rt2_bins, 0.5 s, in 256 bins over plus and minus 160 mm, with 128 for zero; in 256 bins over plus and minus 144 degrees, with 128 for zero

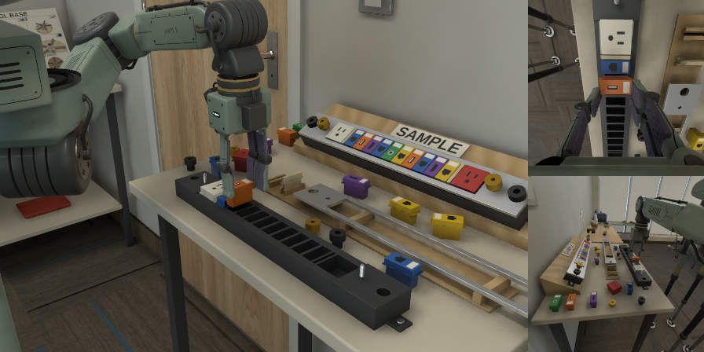R 502 -76 80, 0 0 -100, 100 0 0, 43. Base. Camera 51 -738 438, 55 73 -40, 80 -61 -2

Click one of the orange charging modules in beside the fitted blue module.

0 127 128 117 128 128 128 183 128 128 128
